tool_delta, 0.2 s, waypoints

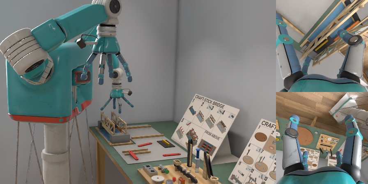R -94 153 1066, 0 100 0, 13 0 99, 126, tips 0 -73 123, 72 0 123, 0 72 123, -72 0 123. L -114 481 2024, 3 100 1, 34 0 -94, 98, tips 0 55 123, 96 0 108, 0 -56 123, -94 0 110. Base. Camera 633, 0 18 98, 100 -2 0

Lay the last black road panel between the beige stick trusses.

R500501500 L535543500500503500499t500500500i500500500m500500500r498500498 B500500500
